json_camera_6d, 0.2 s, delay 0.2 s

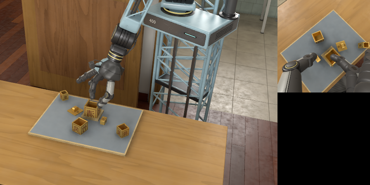R -169 24 1544, -40 87 29, -53 -48 70, 42, tips 0 -34 176, 30 124 157, 0 32 178, -30 124 157. Camera 1005, 7 -83 -55
{"arm": {"position": [-0.169, 0.024, 1.544], "rotation": [-0.746, -0.132, -0.653, -0.529, -0.478, 0.701], "gripper": 0.042, "thumb": [0.000, -0.034, 0.176], "index": [0.030, 0.124, 0.157], "middle": [0.000, 0.032, 0.178], "ring": [-0.030, 0.124, 0.157]}}

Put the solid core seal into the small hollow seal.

{"arm": {"position": [-0.152, 0.032, 1.537], "rotation": [-0.896, -0.182, -0.406, -0.266, -0.511, 0.817], "gripper": 0.043, "thumb": [0.000, -0.034, 0.176], "index": [0.030, 0.125, 0.157], "middle": [0.000, 0.031, 0.178], "ring": [-0.030, 0.125, 0.157]}}
